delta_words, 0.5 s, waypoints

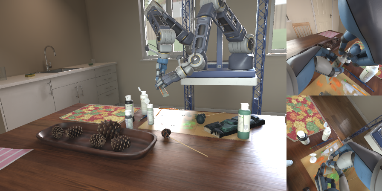R 61 178 1064, -27 89 -37, 10 41 91, 5, tips 12 26 104, 13 50 106, 5 37 54, -9 36 48. L 73 211 1042, -45 64 62, 80 -2 60, 26, tips 14 -19 104, 19 -56 105, 5 -58 106, -9 -36 47. Camera 416, -2 24 97, 100 7 0

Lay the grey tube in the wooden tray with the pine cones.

R left 1 tipnear 3 ccw 9 tipleft 3 close 5t501506499i501494498m500500500r500500500 L right 0 close 15t499485496i500507498m500507497r500500500
